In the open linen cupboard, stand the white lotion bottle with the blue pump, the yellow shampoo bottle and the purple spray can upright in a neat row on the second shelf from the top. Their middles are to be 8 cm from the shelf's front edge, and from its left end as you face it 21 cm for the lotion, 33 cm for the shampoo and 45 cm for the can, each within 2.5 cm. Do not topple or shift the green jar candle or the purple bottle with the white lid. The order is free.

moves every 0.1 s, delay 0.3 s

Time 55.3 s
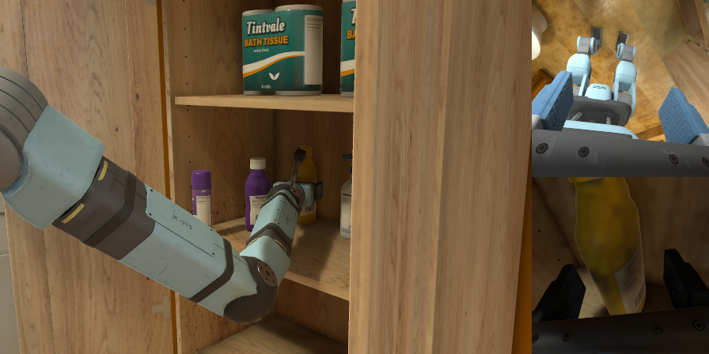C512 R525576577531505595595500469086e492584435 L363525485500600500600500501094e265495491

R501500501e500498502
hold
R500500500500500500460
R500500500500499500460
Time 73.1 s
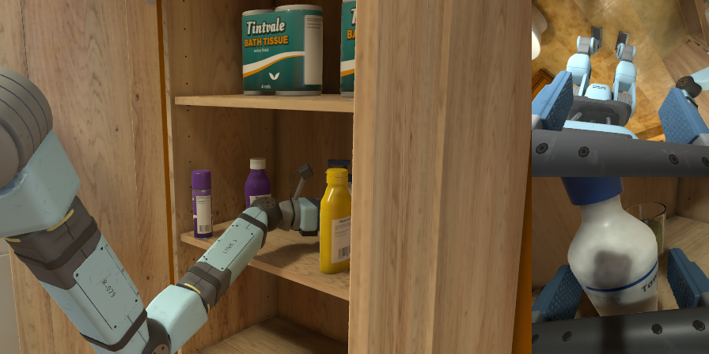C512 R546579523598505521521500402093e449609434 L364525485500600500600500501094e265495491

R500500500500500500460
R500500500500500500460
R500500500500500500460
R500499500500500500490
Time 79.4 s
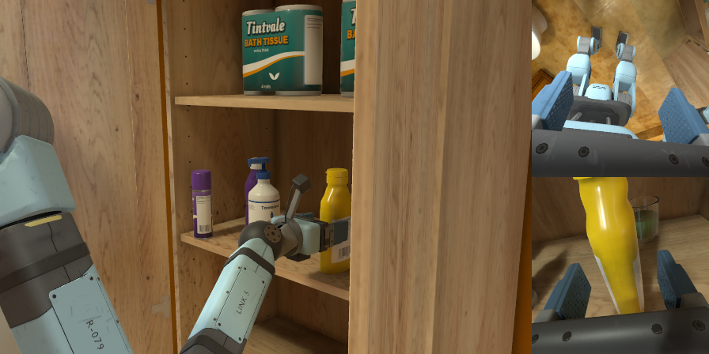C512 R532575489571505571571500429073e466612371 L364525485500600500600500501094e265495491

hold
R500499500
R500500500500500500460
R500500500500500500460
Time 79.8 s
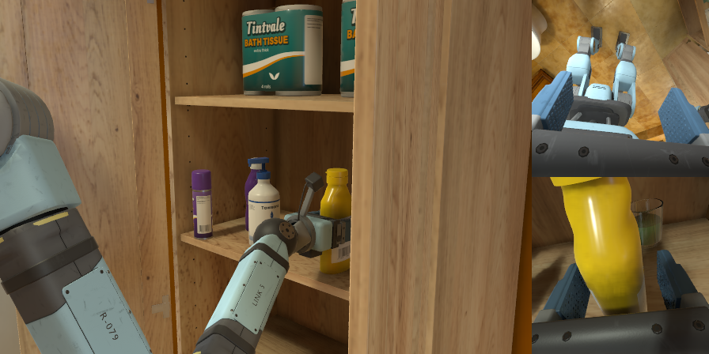C512 R537576494571505571571500429073e470611376 L364525485500600500600500501094e265495491

R500500500500500500460
R500500500500500500460
R500500500500500500490
R500500500500500500490
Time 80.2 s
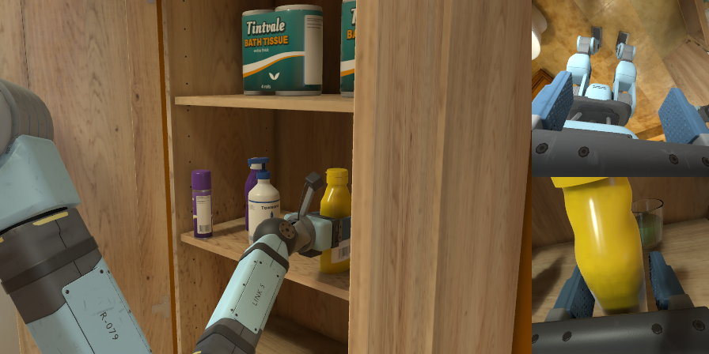C512 R537576494571505571571500429047e470611376 L363525485500600500600500501094e265495491

R500498500500500500490
R500494500
R500489500
R499487499
R499488499
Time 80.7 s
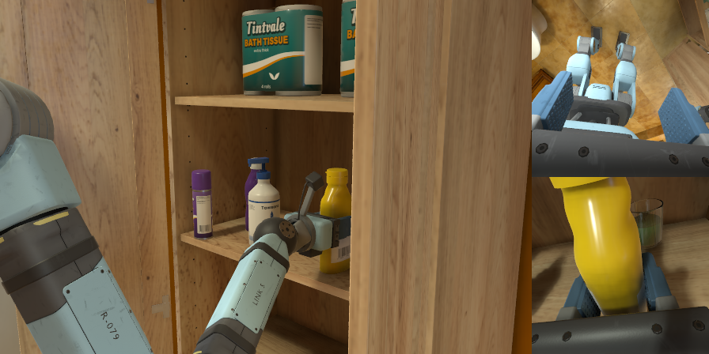C512 R537576494571505571571500429043e470611376 L364525485500600500600500501094e265495491

hold
hold
hold
R495500506
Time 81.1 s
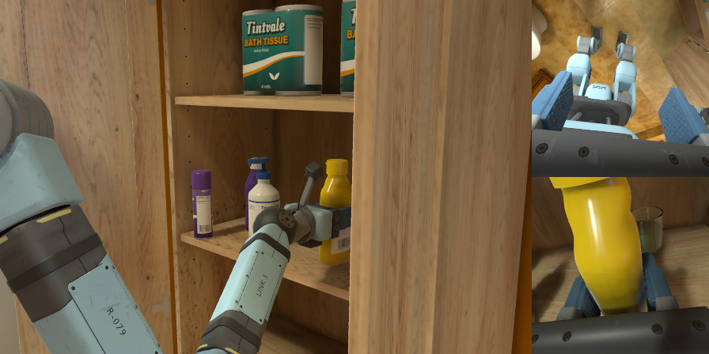C512 R537571494571505571571500429043e473609376 L363525485500600500600500501094e265495491

R489500514e494506515
R483500522500499500500e491507522
R479500528e490507526
R478500528500499500500e489507527
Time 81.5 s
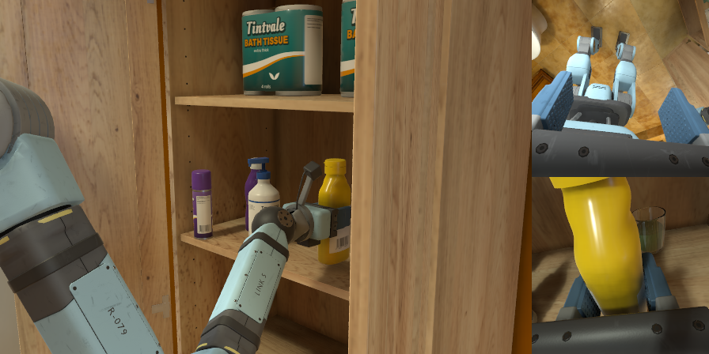C512 R536571496571505571571500429043e473609377 L364525485500600500600500501094e265495491

R479501526
R484504521500499500500
R488508515
R493509507501499500500
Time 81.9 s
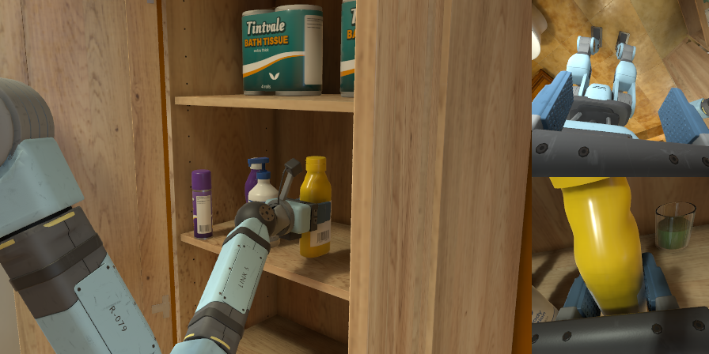C512 R527572508570506572572500430043e468613388 L364525485500600500600500501094e265495491

R498509502501499500532
hold
hold
R500501500
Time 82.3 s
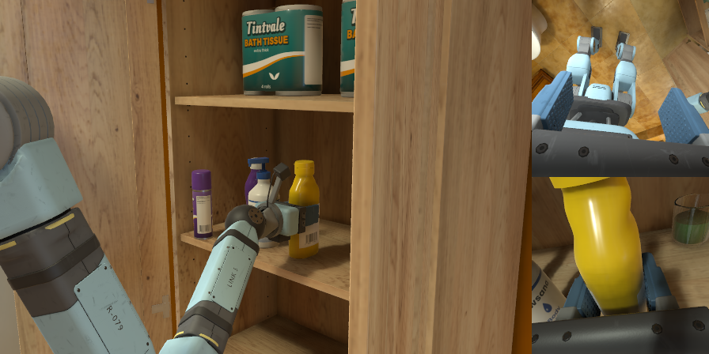C512 R523575514569505572572500431043e464615394 L364525485500600500600500501094e265495491

hold
hold
hold
hold
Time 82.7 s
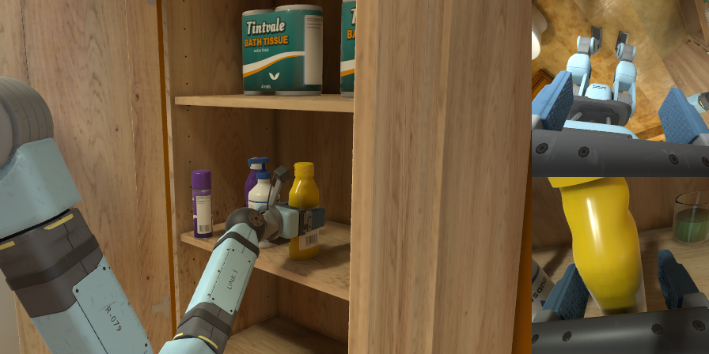C512 R523576514569505573573500431075e464615393 L363525485500600500600500501094e265495491

R493500493
R487499487
R482499485e487505487
R477498487e484505489
R468500495499498500500e482506493
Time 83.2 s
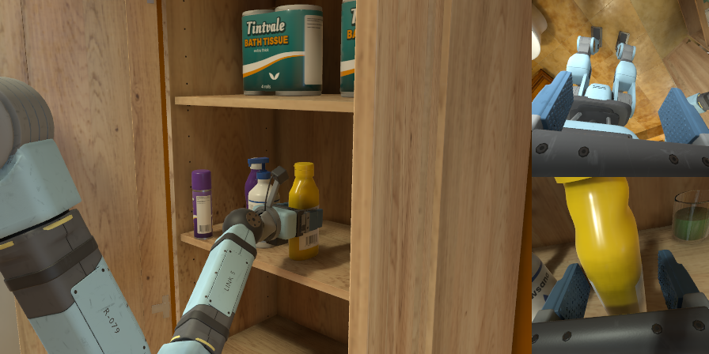C512 R520576512569505573573500431075e463615392 L364525485500600500600500501094e265495491

R460500506500496500493e480507500
R456501514500495500500e478507507
R454501519500495500500
R454501522500495500500
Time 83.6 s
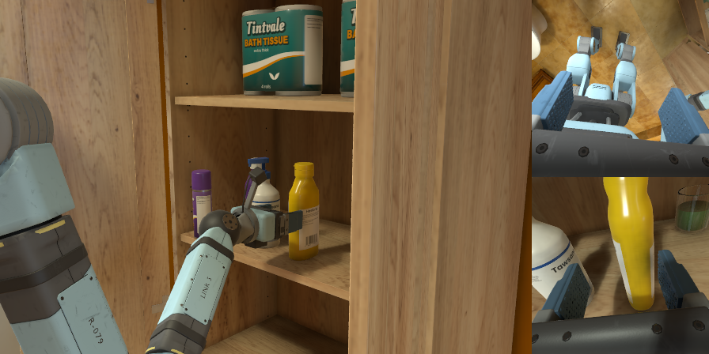C512 R508576508567506574574500433075e456617387 L363525485500600500600500501094e265495491

R455502524500495500500
R455502525500495500500e477504518
R456502526500494500500e476503519
R456501526500494500500
